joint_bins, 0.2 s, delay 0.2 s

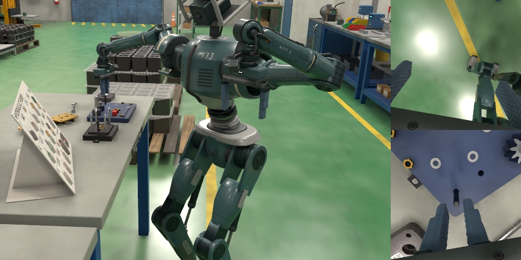R joints 73 128 -90 98 -81 75 -142, 123 -648 87, 0 1 -100, 94 35 1, 20. L joints 149 80 -121 104 106 -114 31, 351 438 294, 0 1 -100, 12 -99 -1, 110. Torso joints 394. Base. Camera 1214 1166 623, -65 -69 -33, -73 68 3

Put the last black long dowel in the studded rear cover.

128 127 124 128 127 124 128 47 128 128 128 128 128 128 128 255 128 128 128 128
